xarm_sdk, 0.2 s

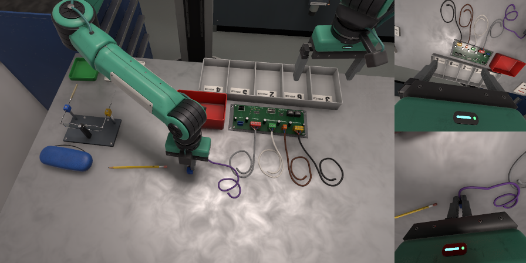R 742 7 21, 14 -2 -99, 17 99 0, 9. L 612 327 254, 0 0 -100, 0 -100 0, 110. Camera 1028 59 744, -48 -4 -88, -1 100 -4
right.set_servo_cartesian([742.3, 7.1, 20.5, 179.9, 7.9, 170.4])
right.set_gripper_position(69)
left.set_servo_cartesian([611.7, 327.0, 253.6, 179.9, 0.2, 0.0])
left.set_gripper_position(850)

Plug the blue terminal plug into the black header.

right.set_servo_cartesian([741.9, 8.3, 44.9, 178.8, 8.4, 173.5])
right.set_gripper_position(0)
left.set_servo_cartesian([614.3, 321.7, 253.3, 179.7, 0.6, -1.0])
left.set_gripper_position(572)
